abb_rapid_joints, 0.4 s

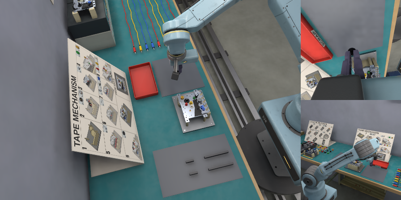R joints -105 -53 -108 101 -78 82 85, 491 -269 79, 0 0 -100, -100 9 0, 6. Torso joints 381. Camera 622 276 791, 0 -52 -85, -97 19 -12
MoveAbsJ [-105.3,-53.0,-108.2,101.2,-78.1,81.6,85.3], vmax, fine, tool0;
g_MoveTo 6.2;
Set_torso [381.0];

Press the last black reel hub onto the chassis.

MoveAbsJ [-111.0,-48.9,-103.6,110.7,-75.4,78.6,100.7], vmax, fine, tool0;
g_MoveTo 0.0;
